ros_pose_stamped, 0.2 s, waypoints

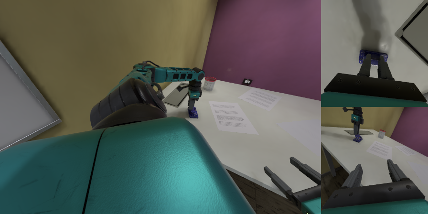R 482 148 114, 20 94 -26, 89 -6 45, 72. L 386 588 58, 0 0 -100, 30 95 0, 23. Camera 61 84 489, 19 77 -61, 97 -24 0
right_pose: {position: {x: 0.4824, y: 0.1483, z: 0.1137}, orientation: {x: -0.478, y: -0.634, z: -0.550, w: 0.259}}
right_gripper: {position: 0.0723}
left_pose: {position: {x: 0.3863, y: 0.5884, z: 0.0577}, orientation: {x: 0.153, y: 0.988, z: 0.000, w: 0.002}}
left_gripper: {position: 0.0233}

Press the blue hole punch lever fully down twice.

right_pose: {position: {x: 0.4826, y: 0.1483, z: 0.1141}, orientation: {x: -0.477, y: -0.635, z: -0.550, w: 0.259}}
left_pose: {position: {x: 0.3813, y: 0.5804, z: 0.0937}, orientation: {x: 0.153, y: 0.988, z: 0.001, w: -0.003}}
left_gripper: {position: 0.0633}
